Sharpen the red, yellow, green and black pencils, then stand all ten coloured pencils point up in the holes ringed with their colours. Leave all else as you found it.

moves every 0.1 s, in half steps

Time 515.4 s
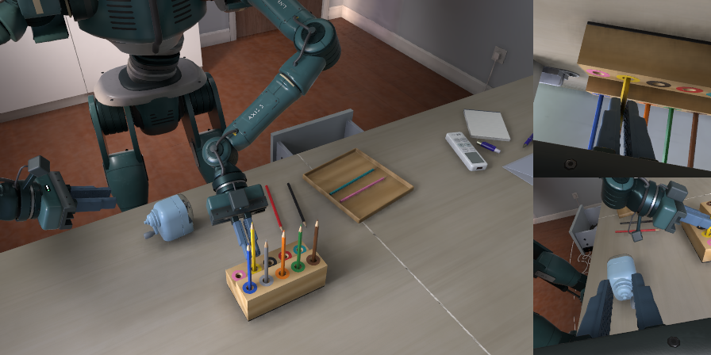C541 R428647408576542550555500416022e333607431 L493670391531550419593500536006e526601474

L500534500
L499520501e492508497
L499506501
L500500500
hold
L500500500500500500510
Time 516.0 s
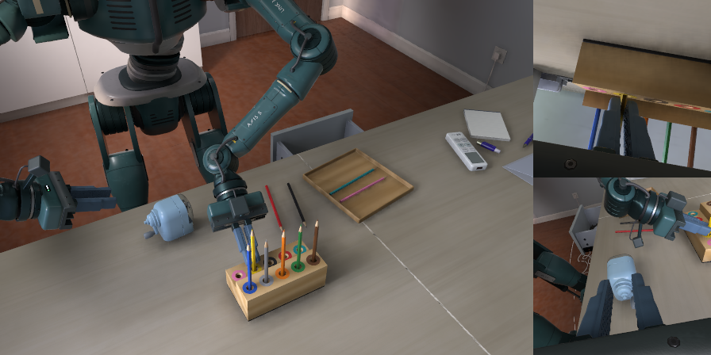C541 R428647408576542550555500416022e333607431 L493674391531550419593500536006e525604474

hold
hold
hold
L500498503
L494490517
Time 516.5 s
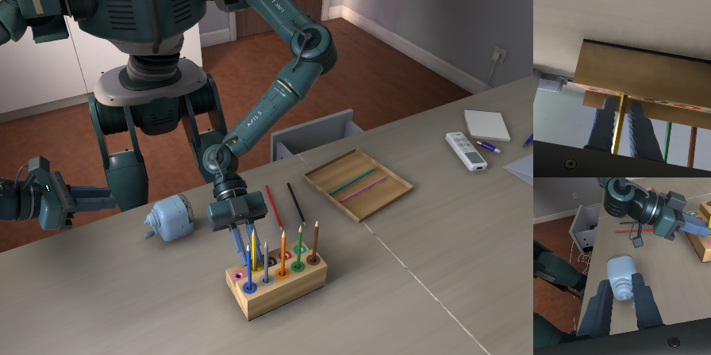C541 R428647408576542550555500416022e333607431 L493674392531550419593500536016e525604474

L489482532
L491482538510500502500
L500484538521500505500
L507486540529500508500e527454508
L512488546535500509500
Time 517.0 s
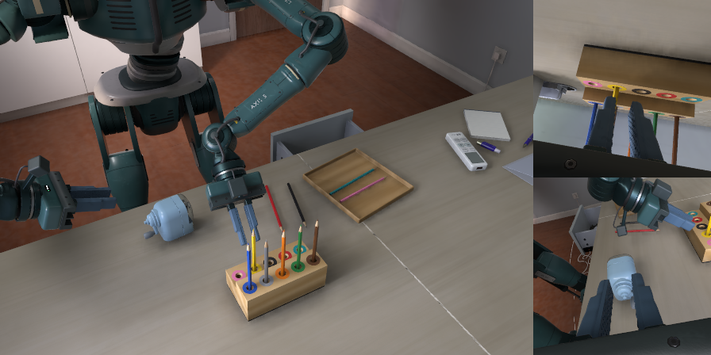C541 R428647408576542550555500416022e333607431 L492669402529562427593498536016e531597476

L521488546536500510500
L523488546536500510500
L525490545536500510500
L526490544536502510500e525460521
L528492542535502512500e523458519
